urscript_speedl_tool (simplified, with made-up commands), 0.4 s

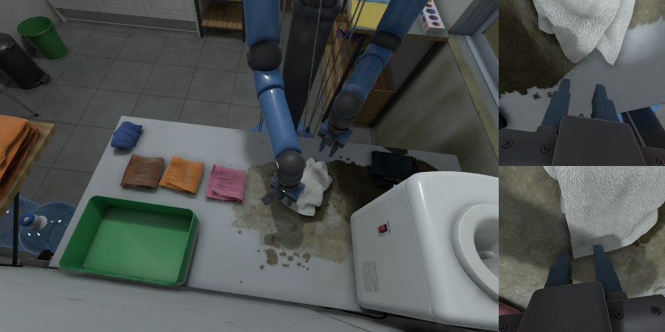R 142 753 262, 10 99 -7, 79 -12 -61, 30. L 304 721 440, 6 100 -8, -78 9 62, 30. Base. Camera 1540, 2 89 46, 100 -2 0

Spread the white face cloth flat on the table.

right: speedl(in_tool([0.008, -0.003, 0.028, 0.03, -0.03, 0.12]), a=5)
right: rq_move(173)
left: speedl(in_tool([0.019, -0.005, -0.001, 0.19, 0.07, 0.58]), a=5)
left: rq_move(173)
set_base([0.000, 0.000, 0.000])
